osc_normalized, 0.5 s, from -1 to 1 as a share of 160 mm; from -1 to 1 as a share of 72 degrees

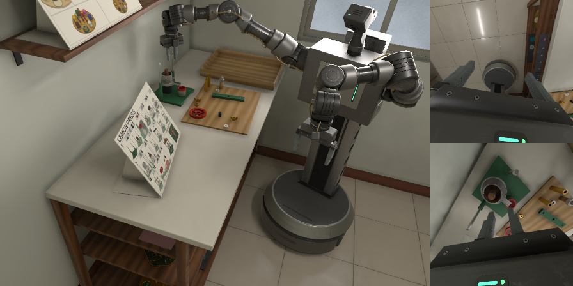R 356 -805 221, 0 0 -100, -95 30 0, 29. L 607 102 234, 0 0 -100, 0 -100 0, 110. Base. Camera 1576 372 1001, -64 -46 -62, -61 79 5

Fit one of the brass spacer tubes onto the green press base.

[-0.396, 0.468, -0.121, -0.003, 0.003, 0.005, 0.39, 0.000, 0.000, 0.000, 0.000, 0.000, 0.000, -1.00, 0.000, 0.000, 0.000]
